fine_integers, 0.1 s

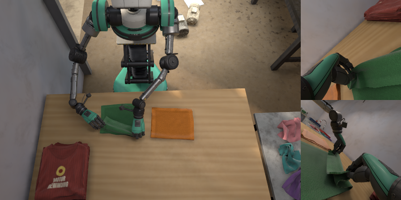R 657 -213 858, 42 53 -73, 43 59 68, 0, tips 15 41 125, 23 53 126, 4 51 126, -13 47 122, -27 49 109. L 716 -1 841, 16 -2 -99, -99 7 -16, 2, tips 17 -41 123, 21 -59 125, 4 -57 125, -13 -53 122, -28 -55 110. Base. Camera 1066 82 2176, -40 1 -92, 2 100 0
65695,-21304,85848,8570,25752,10012,0,1527,4136,12500,2267,5289,12647,411,5092,12592,-1253,4737,12181,-2713,4910,10926,71615,-80,84137,-20719,22167,-1806,216,1687,-4074,12280,2103,-5853,12519,427,-5729,12508,-1251,-5319,12174,-2776,-5496,10952,0,0,0

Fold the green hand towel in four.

64890,-21587,85701,8149,25989,10109,0,1621,5804,11877,2052,4124,12222,450,4573,12342,-1254,4765,12184,-2710,4905,10926,70256,-83,84179,-21286,22175,-1253,0,1596,-4997,11941,2059,-5077,12251,387,-5536,12381,-1253,-5399,12175,-2760,-5565,10952,-9,-6,-1
